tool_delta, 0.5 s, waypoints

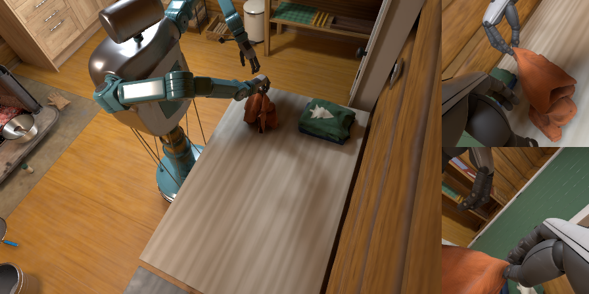R 83 990 949, 28 93 24, 70 -37 62, 0, tips 16 38 125, 22 51 126, 6 52 126. L 24 1000 1121, 0 100 0, -63 0 77, 60, tips 15 -9 124, 21 -84 125, 4 -85 125. Base. Camera 1223, -9 83 55, 99 11 0

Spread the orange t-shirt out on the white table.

R495499455t504537481i496476487m499488493 L500500500500500499499t500499500i500500500m500500500 B500500500
